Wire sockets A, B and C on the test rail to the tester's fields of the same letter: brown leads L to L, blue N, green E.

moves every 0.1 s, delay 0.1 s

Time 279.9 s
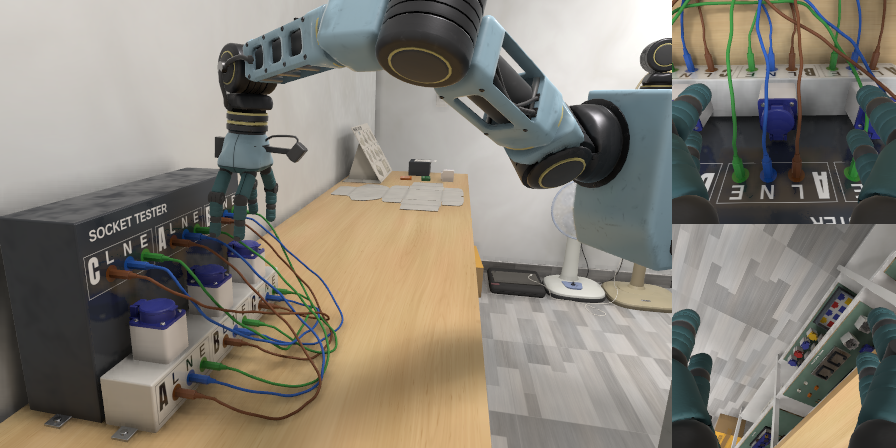C515 R669532515500600500404500472112t519434631i519566631m481566631r481434631e738489484 L470543431492600501474499403100t519558631i519442631m481429628r481558631e525481376

L570489504503499508500m500510503e529522461
L563490504502499507500e520529468
L555491504502499505500e512530477
L543493503501499503500e505527484
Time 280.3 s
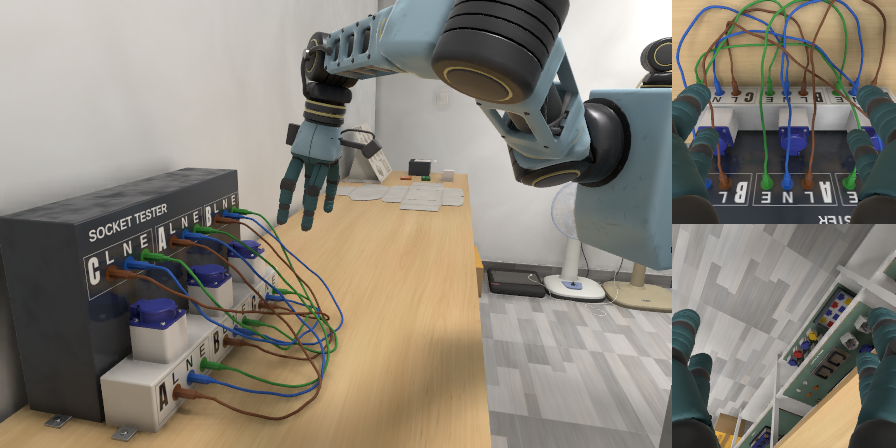C515 R669532514500600500404500472112t519434631i519566631m481566631r481434631e738489484 L493539432481598504476500403100t519558631i519442631m481441631r481558631e537485362

L533495503501499502500m500501500e500524490
L520497501e498516495
hold
hold
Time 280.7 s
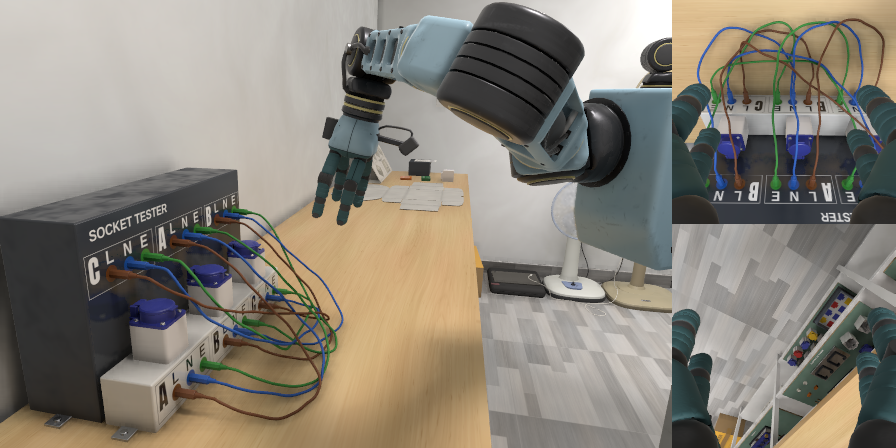C515 R669532514500600500404500472112t519434631i519566631m481566631r481434631e738489484 L504538433478597505477500403100t519558631i519442631m481442631r481558631e538493357

hold
hold
hold
hold
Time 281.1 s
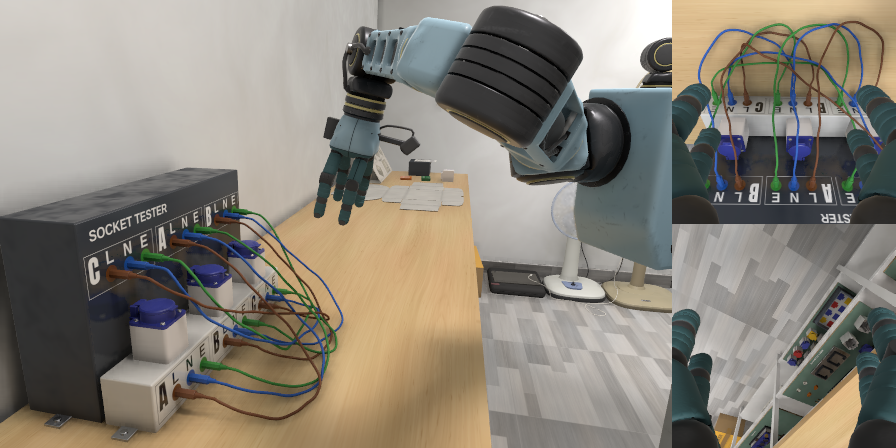C515 R669532514500600500404500472112t519434631i519566631m481566631r481434631e738489484 L504538433478597505477500403100t519558631i519442631m481442631r481558631e538494357

hold
hold
hold
hold
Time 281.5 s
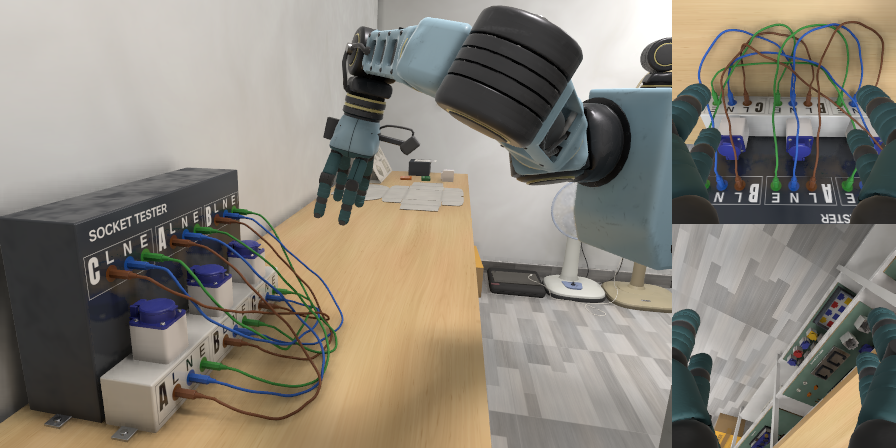C515 R669532514500600500404500472112t519434631i519566631m481566631r481434631e738489484 L504538433478597505477500403100t519558631i519442631m481442631r481558631e538494357

done
